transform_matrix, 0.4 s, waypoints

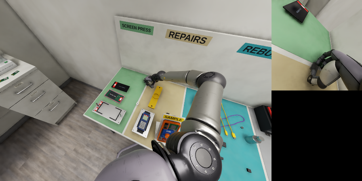R 552 -302 -1, 0 0 -100, 93 36 0, 10, tips 15 23 91, 15 54 91, 6 37 58, -8 34 51. Base. Head -21 55. Camera 118 -28 626, 54 -20 -82, -35 -94 0
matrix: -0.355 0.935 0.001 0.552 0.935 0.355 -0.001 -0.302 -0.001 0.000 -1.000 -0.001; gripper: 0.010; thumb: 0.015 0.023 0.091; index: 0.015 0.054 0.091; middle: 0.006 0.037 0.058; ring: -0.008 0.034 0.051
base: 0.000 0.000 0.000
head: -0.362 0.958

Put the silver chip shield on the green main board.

matrix: -0.360 0.933 0.004 0.551 0.933 0.360 -0.002 -0.303 -0.003 0.003 -1.000 0.012; gripper: 0.000; thumb: 0.015 0.026 0.089; index: 0.016 0.050 0.090; middle: 0.006 0.037 0.054; ring: -0.008 0.034 0.050
